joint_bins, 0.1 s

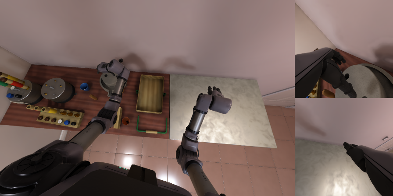R joints 11 0 111 -17 -89 25, 504 -319 1088, 0 0 -100, 87 -49 0, 29, tips 55 104 74, 30 143 97, 5 154 102, -20 143 101, -44 120 89. L joints 26 4 69 -45 -84 79, 564 439 1039, 5 22 -97, -18 -96 -22, 85, tips 15 9 124, 24 -89 125, 5 -94 125, -15 -94 122, -38 -94 107. Torso joints 718. Base. Camera 210 13 1722, 30 8 -95, 26 -97 0

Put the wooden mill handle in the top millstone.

128 128 128 128 128 128 78 128 128 128 128 128 128 128 128 128 128 128 128 128 128 128 116 137 146 142 125 122 205 128 128 128 128 129 128 128 131 128 128 131 128 129 131 128 128 128 128 128
